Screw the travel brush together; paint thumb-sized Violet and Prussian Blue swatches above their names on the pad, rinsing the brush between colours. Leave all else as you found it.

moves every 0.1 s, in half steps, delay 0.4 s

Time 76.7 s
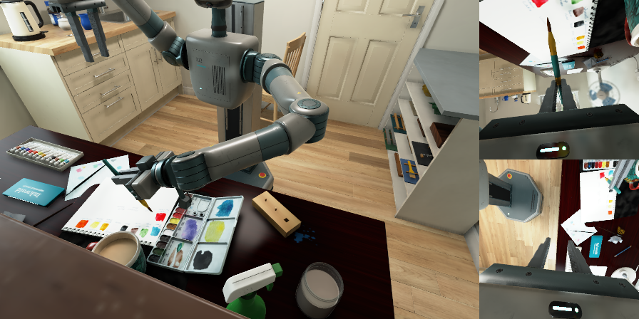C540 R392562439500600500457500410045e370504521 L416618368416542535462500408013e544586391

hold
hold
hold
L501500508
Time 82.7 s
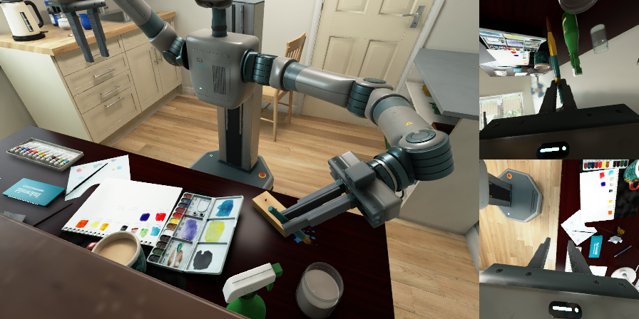C540 R392562439500600500457500410045e370504521 L520592311412540475527500404013e592579412

hold
L503496501
hold
hold
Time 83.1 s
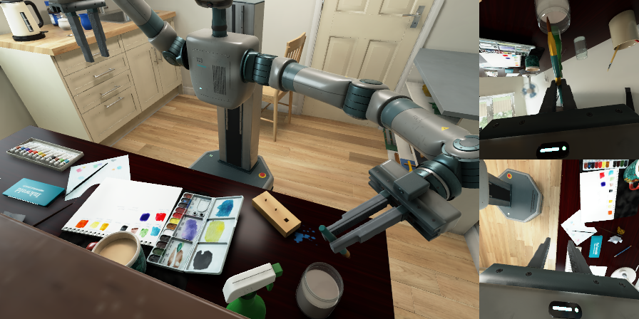C540 R392562439500600500457500410045e370504521 L536592303414540469534500406013e587578409

hold
hold
hold
hold
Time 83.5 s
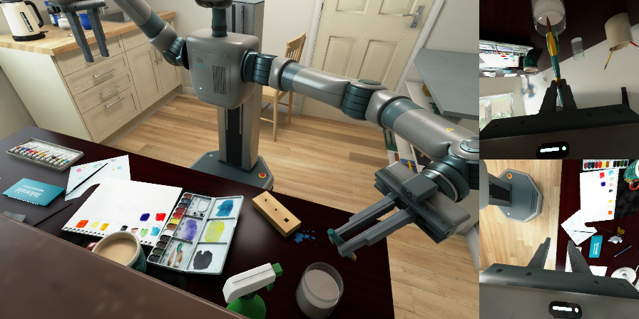C540 R392562439500600500457500410045e370504521 L538592302414539468535500406013e587578408

L498496505
hold
L498496505
hold
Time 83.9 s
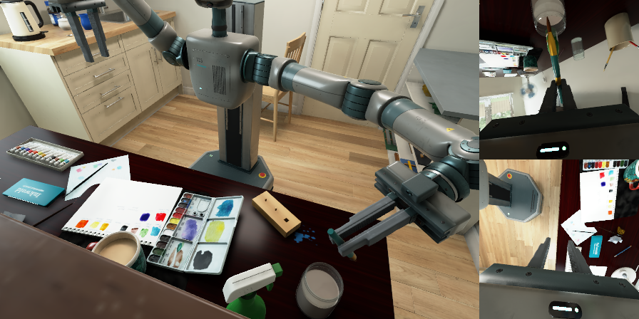C540 R392562439500600500457500410045e370504521 L538592302414539468535500406013e587578408

hold
L492496501499498504500
L482494498496498512500
L464492490491500522500
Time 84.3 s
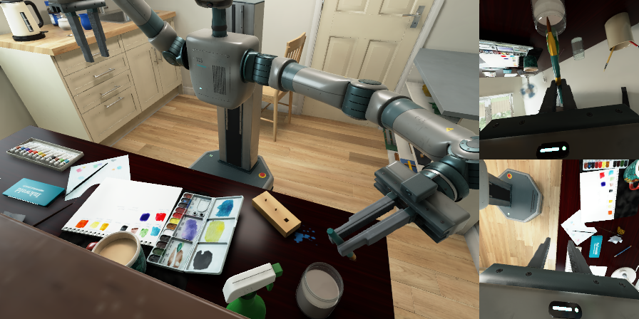C540 R392562439500600500457500410045e370504521 L537591303414539468535500406013e587578408

L452492486488500532500
L451502484487500535500
L462514488488500532500
L484538497491500522500
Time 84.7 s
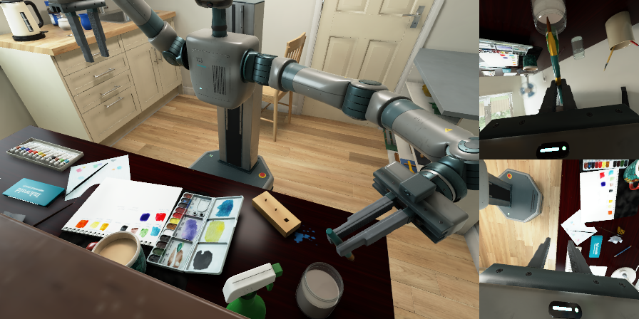C540 R392562439500600500457500410045e370504521 L536591302413537467536500407013e587579409

L504558505494500513500e508538504
L519576512
L526580514
L524572515500500500500
